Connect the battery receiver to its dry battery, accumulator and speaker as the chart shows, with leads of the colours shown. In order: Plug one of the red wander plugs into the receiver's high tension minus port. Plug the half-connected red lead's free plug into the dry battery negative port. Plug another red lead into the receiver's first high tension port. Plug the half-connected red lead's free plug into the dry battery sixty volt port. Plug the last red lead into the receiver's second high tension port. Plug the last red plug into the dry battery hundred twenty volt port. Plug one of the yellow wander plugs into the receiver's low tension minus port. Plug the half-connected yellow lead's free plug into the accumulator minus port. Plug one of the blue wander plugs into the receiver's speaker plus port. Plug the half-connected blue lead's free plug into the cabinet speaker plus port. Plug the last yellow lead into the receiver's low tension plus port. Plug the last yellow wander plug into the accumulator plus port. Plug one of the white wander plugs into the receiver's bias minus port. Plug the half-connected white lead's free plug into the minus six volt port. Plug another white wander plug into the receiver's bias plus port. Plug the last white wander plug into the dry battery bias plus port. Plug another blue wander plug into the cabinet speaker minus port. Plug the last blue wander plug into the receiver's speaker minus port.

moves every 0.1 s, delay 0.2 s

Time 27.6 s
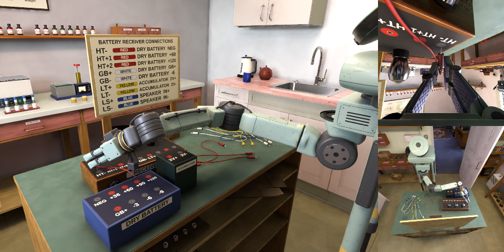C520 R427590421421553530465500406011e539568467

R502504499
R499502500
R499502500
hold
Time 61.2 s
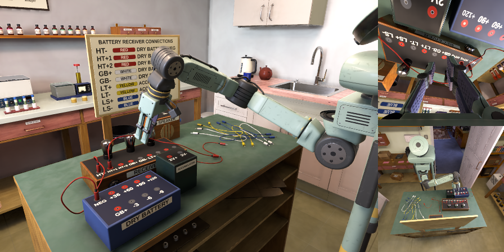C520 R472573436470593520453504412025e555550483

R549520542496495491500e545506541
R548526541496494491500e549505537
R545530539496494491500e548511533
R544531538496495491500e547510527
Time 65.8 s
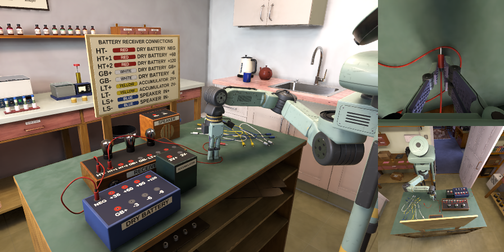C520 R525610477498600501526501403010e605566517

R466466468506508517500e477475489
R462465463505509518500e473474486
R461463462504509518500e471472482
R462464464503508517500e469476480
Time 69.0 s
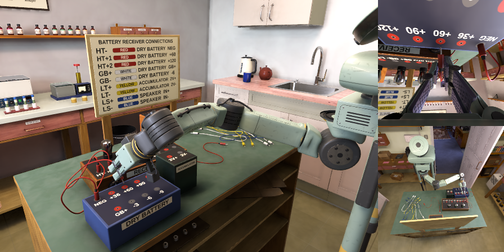C520 R452588402442568545438500421010e534561451

hold
hold
R501501500503500504500
R502503500506500508500
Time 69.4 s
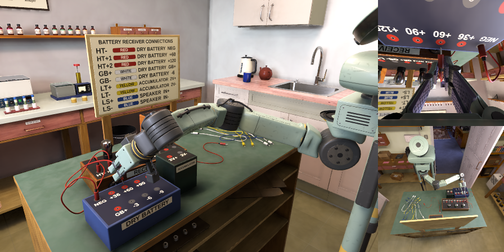C520 R452588402442568545438500421010e534561451

R503503499508500509500
R503502498508500509500
R502503498
R501504499501500502500
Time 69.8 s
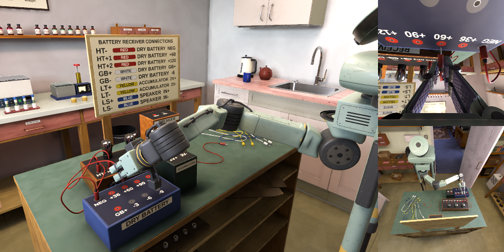C520 R453589402435557551439500421010e534562451

R502504498
R502504498
R502505498
R501506499e500499499
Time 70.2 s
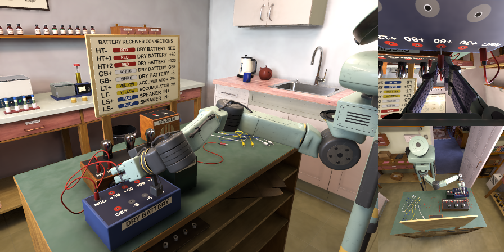C520 R453590402433552552439500421010e534562451

hold
hold
hold
R502506498
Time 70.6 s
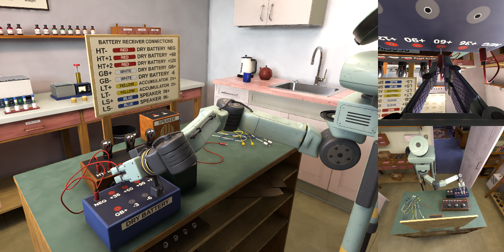C520 R454590401433552552438499421010e534561451

R503506497
hold
hold
R501506498
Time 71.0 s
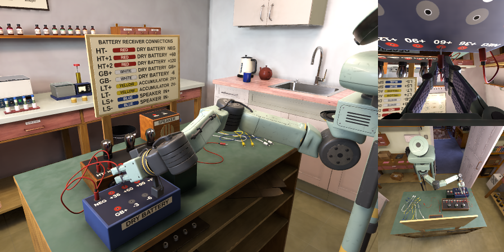C520 R454590401432552552438499421010e534562451

hold
hold
R498506501
R496506502
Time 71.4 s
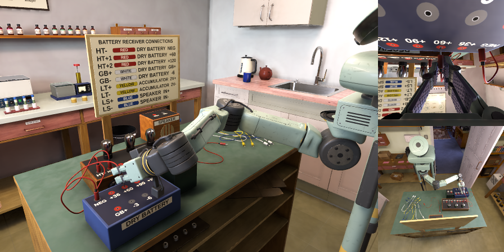C520 R454590401433552552438499421010e534561450

hold
R500505500
hold
hold
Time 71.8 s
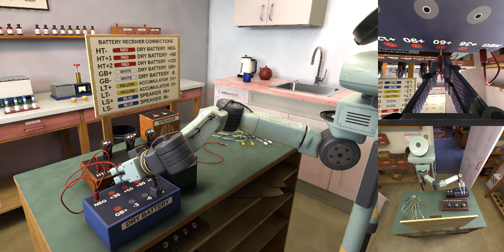C520 R453590402433552552439500421010e534562451

hold
R503503498
R505501496499500498500
R505500496497500495500
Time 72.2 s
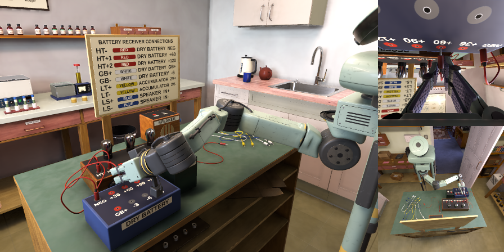C520 R454590401433553552439500421010e534562451

R504499497494500491500
R504499498491500488500
R504500498490500487500e500498500
R502500498490500487500e502492500
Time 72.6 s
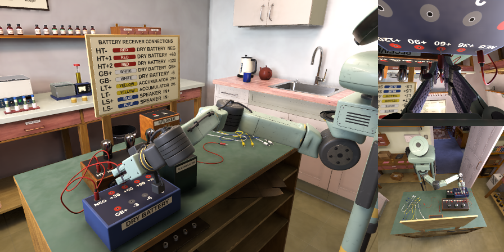C520 R456590400441567546439500421010e534562451

R501499499489500487500e502489499
R500499500489500486500
R499500501489500487490
R498505501493500492500
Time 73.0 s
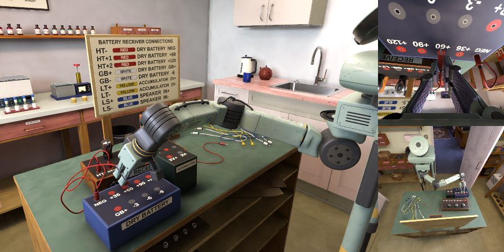C520 R456590400457584534438500421010e534560450

R498508502498500497500
R498506501
R499502501
hold
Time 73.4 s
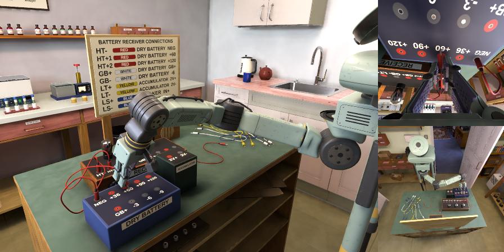C520 R455592400462587530438500421010e534561449

R499502501500500500500
hold
hold
R498506502497500496500
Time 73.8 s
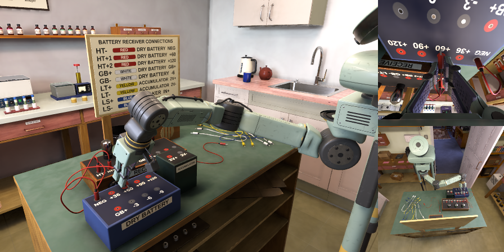C520 R455592400462588530439500421010e534562449

R498509502494500492500
R498510502495500494500
R499511501
R500509500500500499500e500501501
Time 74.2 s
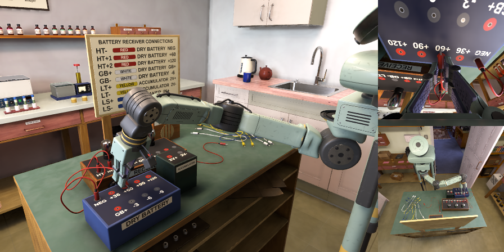C520 R454593401469592523438499421010e533563449

hold
R500504500
hold
R500505500
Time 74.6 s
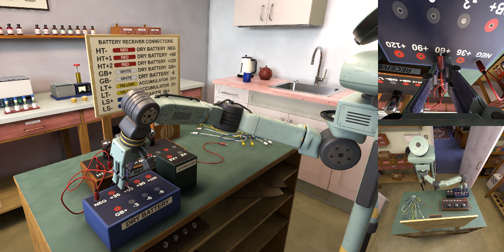C520 R454594401469592523438499421010e533563449

R500508500
R500510500500500499500
R500511500
R500511500501500498500
hold
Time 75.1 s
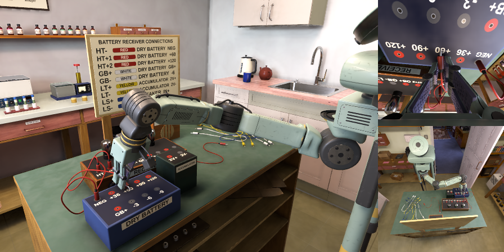C520 R454594401469592522438498421010e533563450

hold
R501506499505500503510
R502501498508500507506
R502501499506500506500
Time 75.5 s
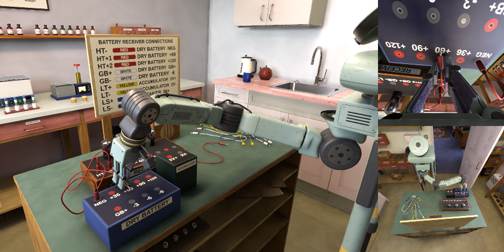C520 R455594401467591525438499421011e533563450

hold
R500501500
hold
hold
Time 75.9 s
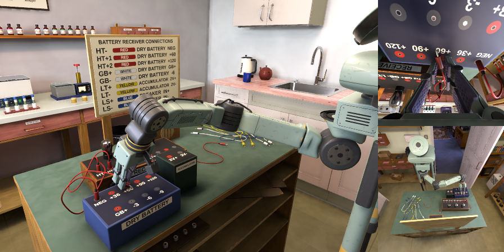C520 R455593400462588529438500421015e534562450

hold
R500494500501500501500
R500488500502500501484
R500490500
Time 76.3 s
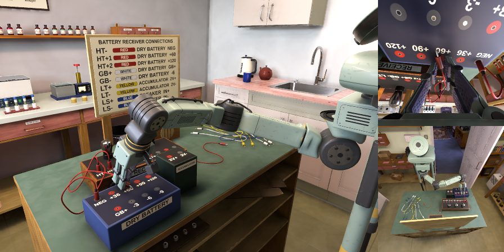C520 R455593400462587530438500421016e534562450

R500496500
hold
hold
hold
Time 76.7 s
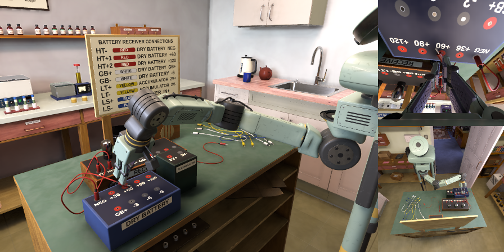C520 R455590400461587531438500421000e534561449

hold
hold
R499504500498500498500
R498508501496500496500
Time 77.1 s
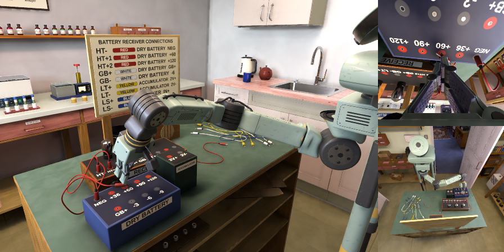C520 R455590400461587531438500421000e534561449

R499509501
R500506500499500499500
R500504500
R499504501
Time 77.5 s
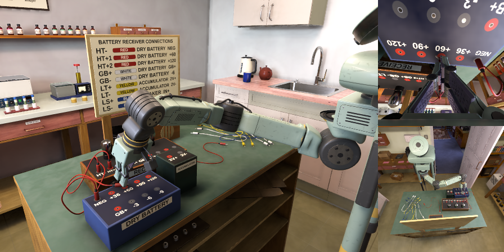C520 R455592400465589527439500421000e533562449

hold
hold
R500502501502500502500e501496502
R500500501503500503500
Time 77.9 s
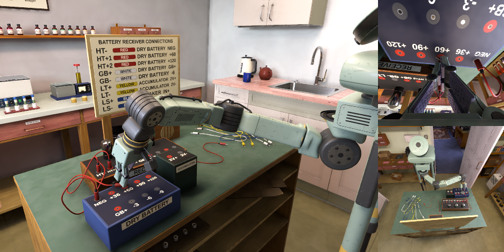C520 R455592400465590527439500421000e533563449

R500500501503500502500
hold
hold
hold
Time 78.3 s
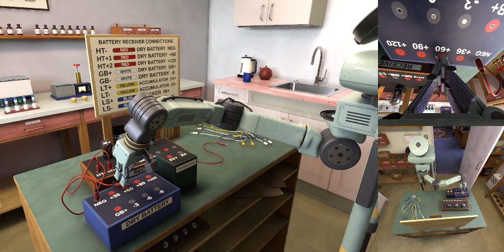C520 R455592400462588530439500421000e534561450

R500497500
R500493500500500500525
R500487500
R500485500
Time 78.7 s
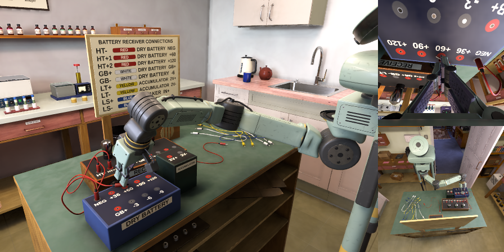C520 R455590400462588530439501421001e534560449

R500487500
R500491500
R500495500
hold
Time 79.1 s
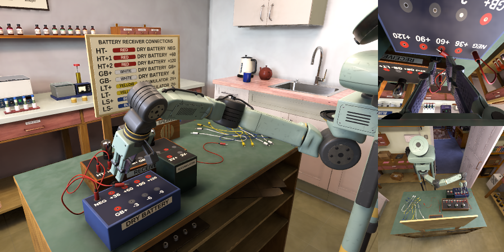C520 R455585400462588530439500421025e534558448

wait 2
R501500499 B501500500
R502500497 B503500500
R504500496 B505500500
R505500495 B507500500
